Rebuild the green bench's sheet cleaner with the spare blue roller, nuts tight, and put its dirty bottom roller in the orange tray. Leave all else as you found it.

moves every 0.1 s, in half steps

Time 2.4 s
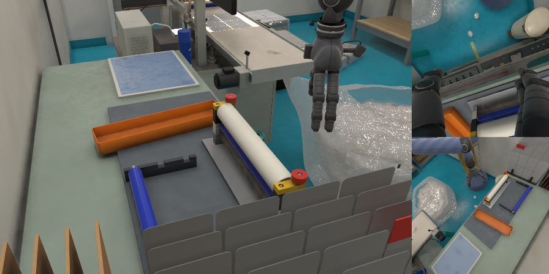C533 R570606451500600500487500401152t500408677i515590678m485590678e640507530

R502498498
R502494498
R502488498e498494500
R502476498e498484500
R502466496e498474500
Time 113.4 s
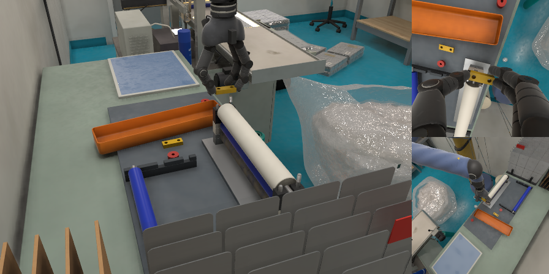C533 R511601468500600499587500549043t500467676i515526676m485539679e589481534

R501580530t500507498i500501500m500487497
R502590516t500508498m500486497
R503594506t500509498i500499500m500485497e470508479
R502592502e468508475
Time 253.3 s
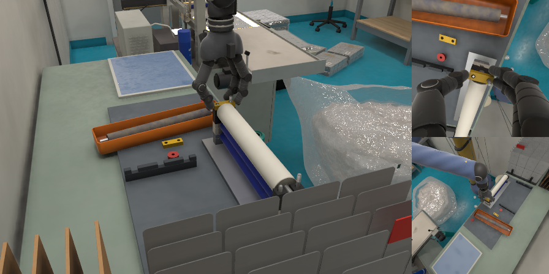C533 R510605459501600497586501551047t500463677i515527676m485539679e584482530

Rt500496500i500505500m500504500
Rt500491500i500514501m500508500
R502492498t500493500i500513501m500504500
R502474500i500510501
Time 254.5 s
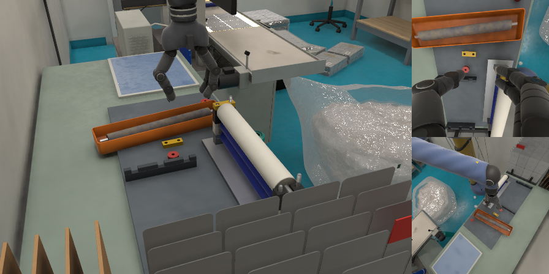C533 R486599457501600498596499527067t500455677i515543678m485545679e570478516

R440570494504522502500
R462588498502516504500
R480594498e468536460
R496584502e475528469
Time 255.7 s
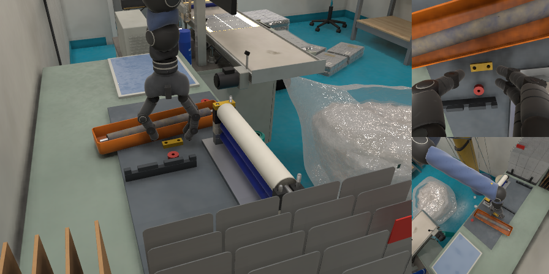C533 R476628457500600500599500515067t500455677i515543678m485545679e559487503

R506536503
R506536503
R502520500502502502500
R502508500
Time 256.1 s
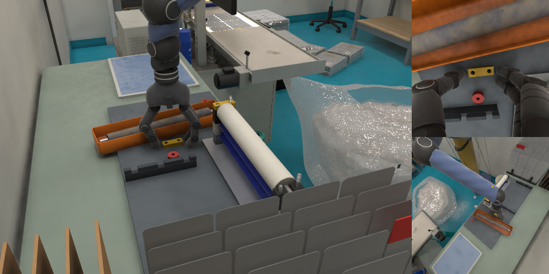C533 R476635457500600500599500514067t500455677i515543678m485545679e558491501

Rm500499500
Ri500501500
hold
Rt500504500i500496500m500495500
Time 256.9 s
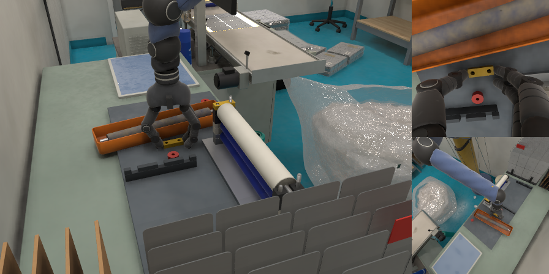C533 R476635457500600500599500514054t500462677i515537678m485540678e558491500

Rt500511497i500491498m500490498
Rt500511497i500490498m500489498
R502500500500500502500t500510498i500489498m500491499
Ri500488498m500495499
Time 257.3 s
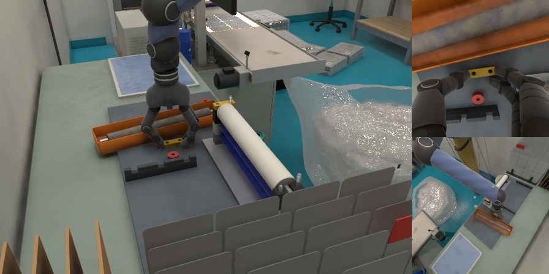C533 R476635457501600501599499514045t500467676i515539678m485530676e558491500

Ri500487499m500497500
Rt500509498i500487498m500498500
hold
R502496498
R504476498
R507450493t500510498i500484498m500499500
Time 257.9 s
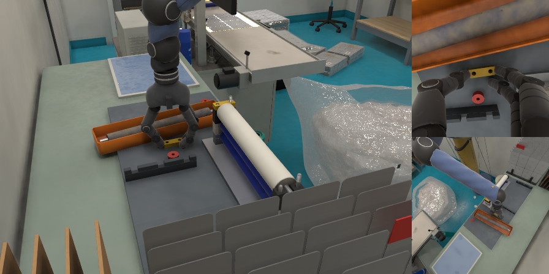C533 R476635457500600501599500514044t500467676i515539678m485527676e558490501

R520424478
R534410461
R546414445e509472513
R554428429t500509498i500486497e502474502
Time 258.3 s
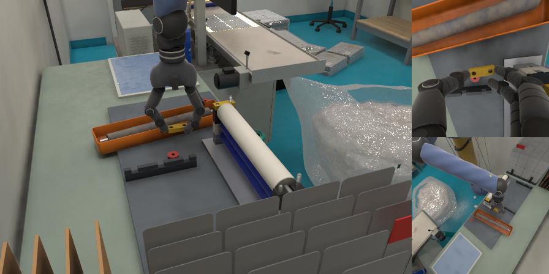C533 R480619452499600500599501514043t500467676i515538679m485526676e562484507

R559442422t500508498i500487497m500501500
R561450420
R565456416t500507498m500502500
R567462415i500486497
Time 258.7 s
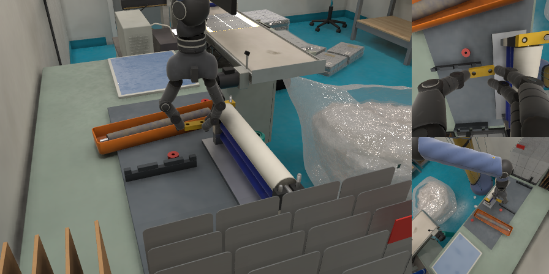C533 R492608435499600500599501514044t500467676i515538679m485527676e563481507

R568466413t500508498m500500501e482490478
R568468413t500510498i500485497m500498500e480490476
R568470413e477492467
R570474413t500511498i500484497e476494465
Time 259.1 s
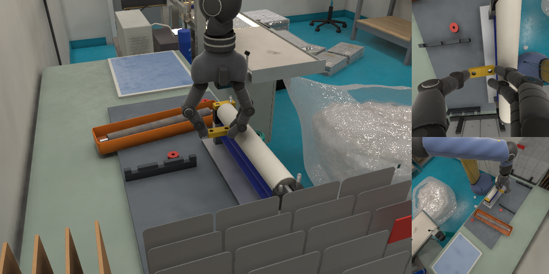C533 R506601417499600500599501514044t500466676i515538679m485527677e559479502

R568472413t500510498i500486497e474494461
R568476413t500508498i500487497m500501500e472496459
R568474413t500507499i500488498m500502501e471496453
R568474413t500506499i500489498m500503501e468476444
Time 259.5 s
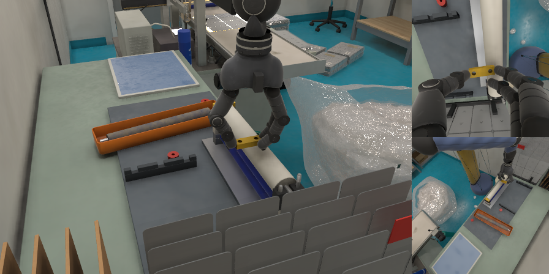C533 R522596396499600500599501514044t500466677i515538679m485527677e553477493

R570478413t500505499e466464438
R567482415i500490498m500502500e467472432
R558496426t500504499m500502500
R544512446
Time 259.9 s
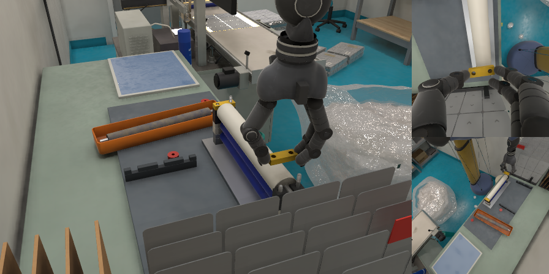C533 R534593381499600500599501514045t500466677i515538679m485530677e546471479

R525518470t500506499i500488498m500499500
R511516491t500510497i500486497m500497499
R504508498t500512497i500485497m500496499
Rt500511497i500486497
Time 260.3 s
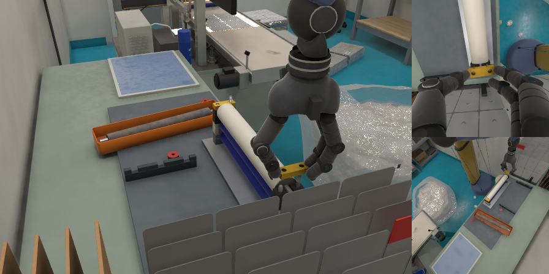C533 R538597375500600500599500514044t500466677i515537678m485528677e544473475

Rt500510498i500487498m500499500
Rt500509498i500488498m500501500
Rt500508498
Rt500506499i500489498m500502501
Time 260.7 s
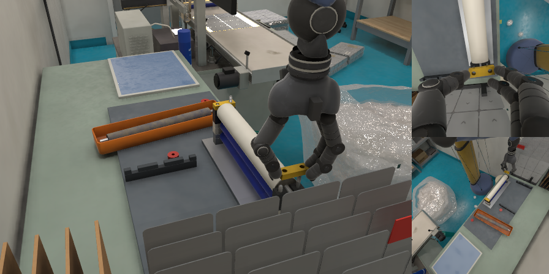C533 R538597375500600500599500514044t500466677i515538679m485527676e544473475

R502498500500502500500t500505499m500502501
R500500500500504498500
R498502498502506496500i500490498
R500502498t500505499m500501500
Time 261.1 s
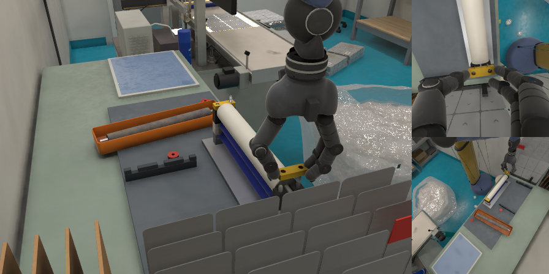C533 R538597375501600501599499511045t500466677i515538679m485529677e544474474

R502502498
R502504498m500501500
R504506498i500489498
R504506500t500506499
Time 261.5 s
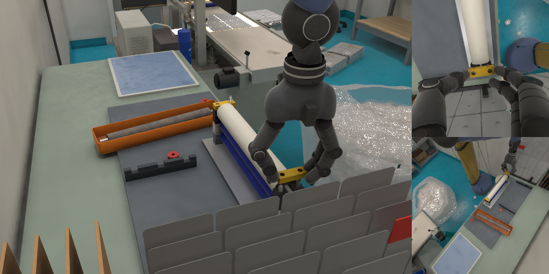C533 R537599375502600501599498511046t500466677i515538679m485530677e543475473

R502504500i500488498m500499500
hold
Ri500490498
Ri500491498m500501500
Rt500505499i500492498m500502500
R504498498t500504499
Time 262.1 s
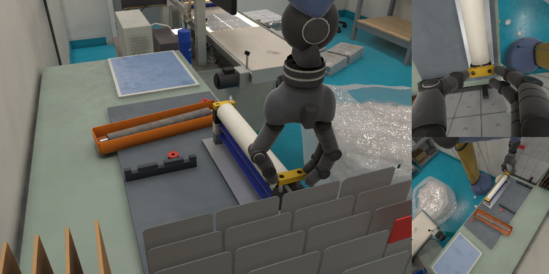C533 R537600375502600501599498511046t500465677i515537679m485531677e543475473

R504512498
R504524500t500507498i500490498m500499500
R502526500t500511497i500488497m500496499
R502516498502500502500t500512497i500486497m500495499
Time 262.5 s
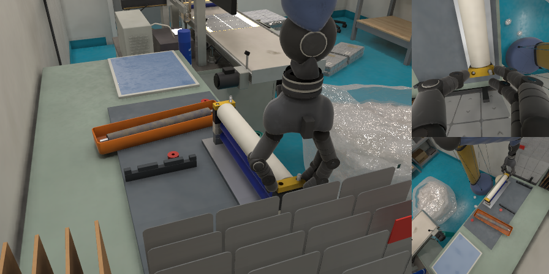C533 R537605375502600501599498511045t500466677i515537678m485529677e543478473

R504506498
Ri500487498
Rt500509498m500501500
Rt500507498i500488498m500502500
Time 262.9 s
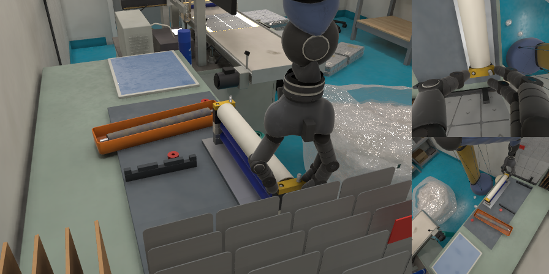C533 R538605375501600502599499511044t500466677i515538679m485527677e543478472

Rt500505499i500491498
Rt500502500i500497500m500499500
R502500498t500499500i500501500m500499500
Rt500498500i500502500m500501500
Rt500497500i500503500m500503500
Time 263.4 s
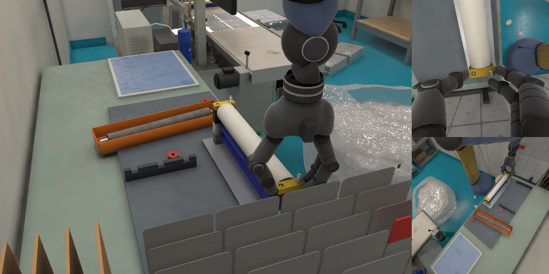C533 R537606375501600502599499511048t500464677i515540679m485528677e543478471

Rt500496500i500504500m500505500
Rt500492500i500507500m500513501
R504496500t500493500i500504500m500512501
R504492500i500500499m500510501e501492506
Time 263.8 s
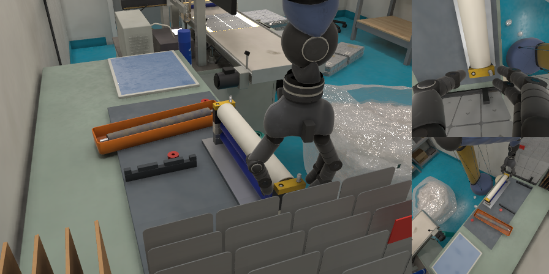C533 R538606375501600502599499511064t500456677i515545679m485540678e543478472

R502474500
R498452502
R482444520500496500500
R464448540500490500500
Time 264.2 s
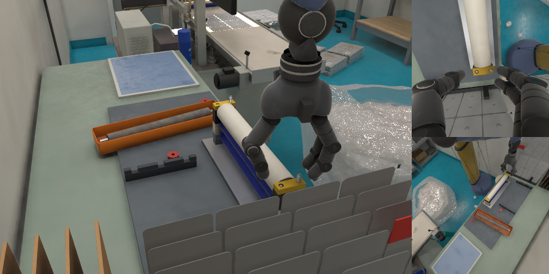C533 R536598377501600502599499512065t500456677i515544678m485543678e544474475

R445470563500484500500
R436496576500482500500e528500557
R431512579500482500500e527502553
R432520577500482502500e525510547
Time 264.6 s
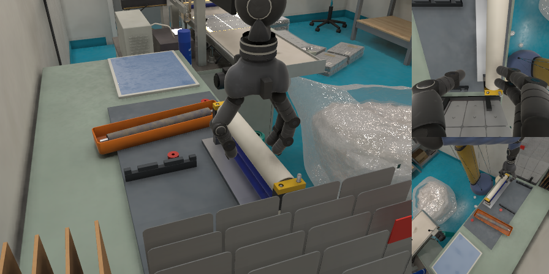C533 R522596392501600501597499524065t500456677i515544678m485543678e550472487

R434526577500482502500e524510543
R436530578500480502500
R434528575500480502500
R436532576500482502500
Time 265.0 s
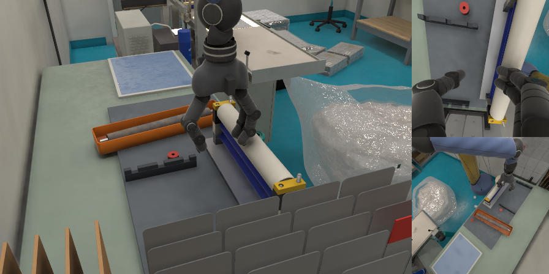C533 R506603411501600501592499540065t500456677i515544678m485543678e554475495

R434532575500482502500
R436532578500482502500e508510515
R436534578500482504500
R436536576500482504500
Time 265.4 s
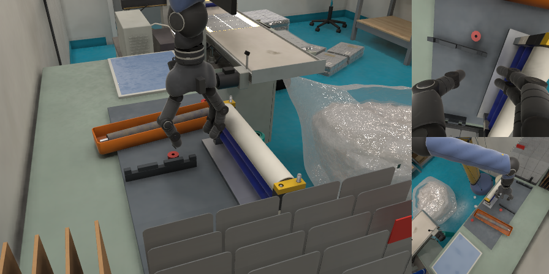C533 R491611427501600500586499552065t500456677i515544678m485543678e556477499

R438544572500482502500
R441546566500484502500
R454550553500488502500e488522483
R470546535500492504500e488516483
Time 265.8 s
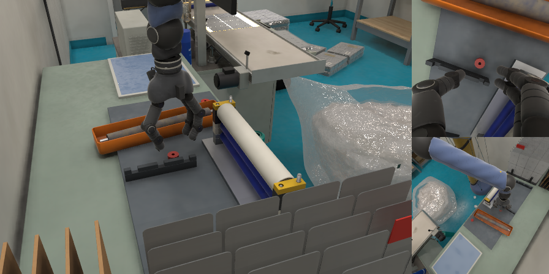C533 R480621440501600500580499560065t500456677i515544678m485543678e555481497

R488534517e491516487
R499520506500498502500e491516489
Re495510491
R502500498
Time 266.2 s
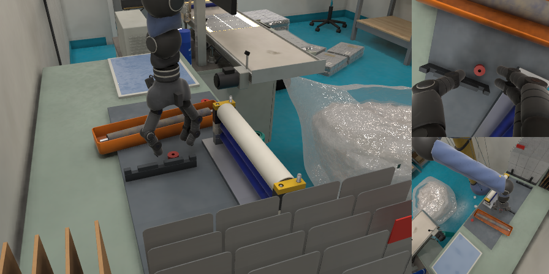C533 R478627442500600499579500562065t500456677i515544678m485543678e555483496

R500496498
hold
hold
hold
R502508496502500502500t500509500i500492500m500492500
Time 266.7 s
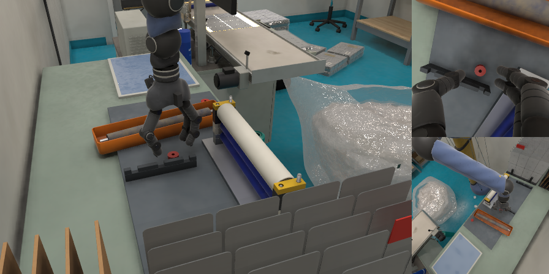C533 R478627442500600499579500562065t500456677i515544678m485543678e555483496

R503522494t500511500i500488500m500488500
R502530496t500501500i500499500m500499500
R502528498t500505499i500496500m500496500
R502518498t500502500i500499500m500499500
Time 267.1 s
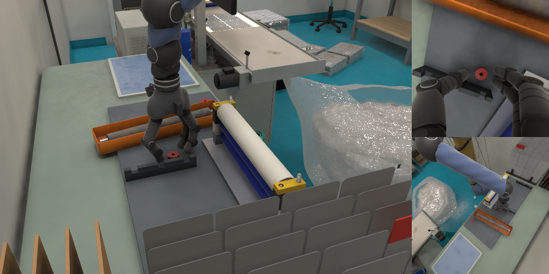C533 R477633441500600500579500562052t500462677i515537678m485537678e553486493

R504510500t500507498i500495499m500494499
Rt500502500i500497500m500497500
Rt500502500i500498500m500498500
Rt500506499i500495499m500496499
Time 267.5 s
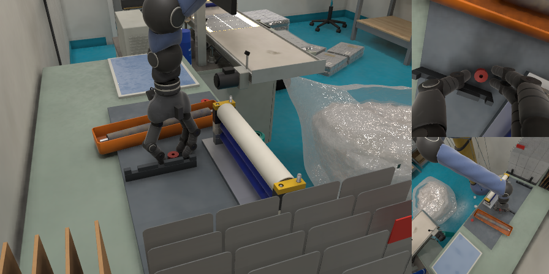C533 R478635442499600500579500562042t500467676i515533678m485532678e553487493

Rt500501500i500499500m500499500
Rt500502501i500497501m500497501
R504496498t500509501i500490501m500490501
Rt500511500i500489500m500489500
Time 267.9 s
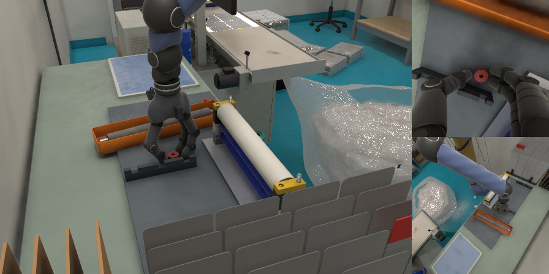C533 R478635441499600500579500562033t500473677i515528678m485528678e553487493

R504496500t500503500i500492500m500493500
R504496500t500503499i500497499m500497499
Rt500507497i500495498m500495498
Rt500511496i500494497m500494497
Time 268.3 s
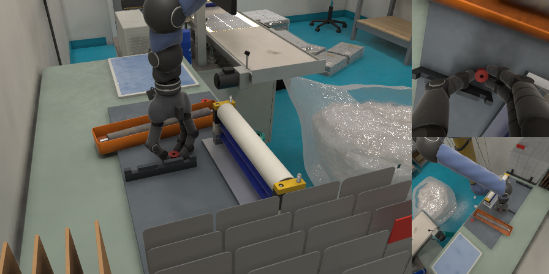C533 R478635442499600500579501562021t500477676i515522678m485520678e553487493

Rt500509497i500494498
Rt500509497i500494498m500493498
hold
hold
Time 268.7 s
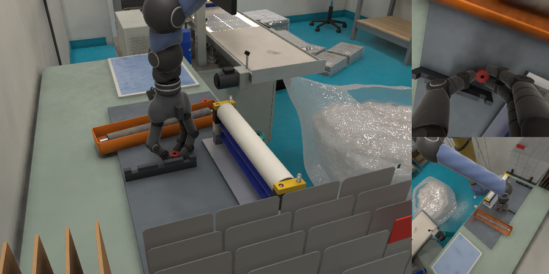C533 R478635442499600500579500562017t500480675i515520677m485520677e553487493

hold
hold
hold
R504492498t500506498i500496499m500494498
R506474497500496500500t500505498i500497499
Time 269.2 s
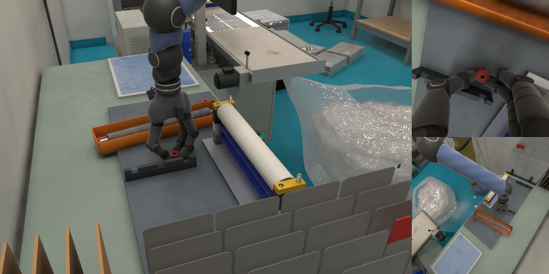C533 R478634442499600500579500562017t500481675i515520677m485520678e553487493

R511452491500490500500
R529436473500474500500
R549432453502456500500t500506498m500493498
R565436438502442500500
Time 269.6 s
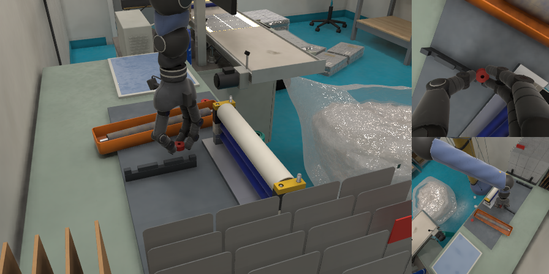C533 R483623436499600500566501575017t500480675i515520677m485520678e556481497

R571446433502434498500t500507498i500496500m500492498
R574454429500432498500t500508497i500495499m500492497e498486496
R574456427500430498500t500509497m500491497e497490494
R574458427500430498500i500494498e495490491
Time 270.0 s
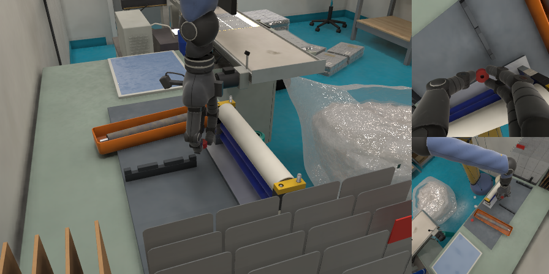C533 R498613422498600500522500598017t500480676i515520678m485520677e557477499

R574458427500428498500m500492497e490484483
R576460428500430498500
R576458428500430498500
R576460428500430498500
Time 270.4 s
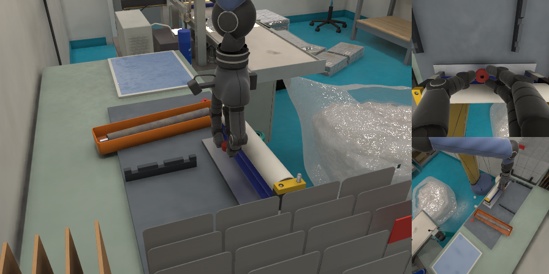C533 R514605407498600500470499595017t500480676i515520678m485520677e555472495

R574458427500430498500e482476464
R576460428502430498500
R576458428502428498500
R576462428500428498500
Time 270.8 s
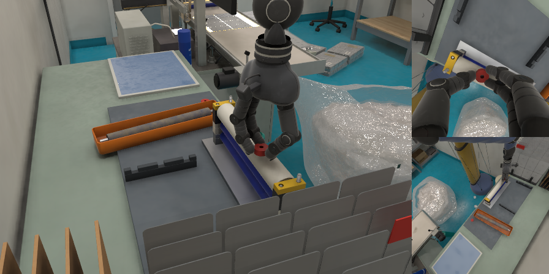C533 R529597391498600501426498567017t500480676i515520678m485520677e550467487

R574470429500432498500e477478449
R560486442500444498500e479484452
R545502456500458498500
R527514477500478498500
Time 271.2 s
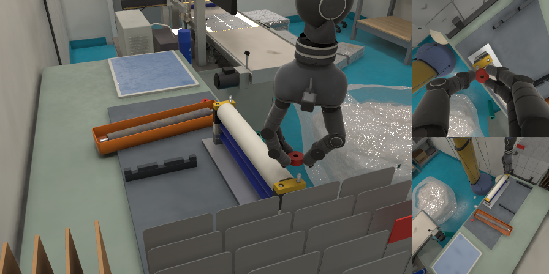C533 R542594379499600500405498531017t500480676i515520678m485520677e546463476

R511514491500492498500
R504508500
hold
hold
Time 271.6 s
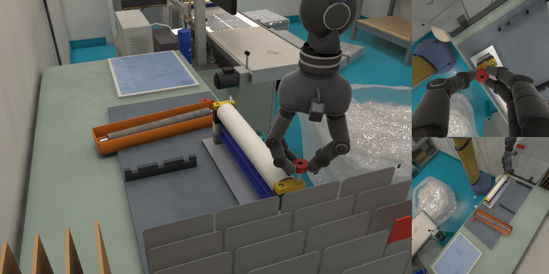C533 R543596378499600501404499527017t500480676i515520678m485520677e545464474

hold
R504502496498500500500
R504508496
R504512500
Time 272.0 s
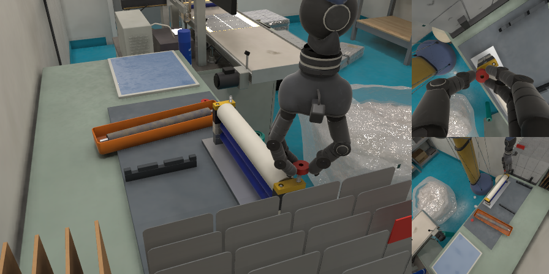C533 R543597378500600500404500527017t500480676i515520678m485520677e545465475

R502510500
R502506498
R504504498
hold
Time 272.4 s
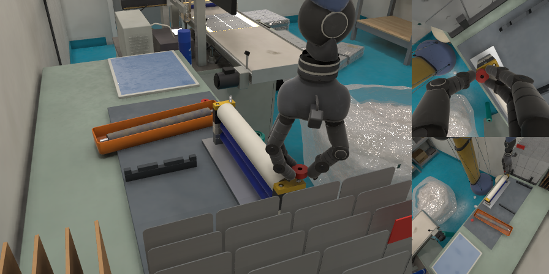C533 R543599378500600500404500527017t500480676i515520678m485520677e545466474

hold
hold
R502502500
R500508500500504500500
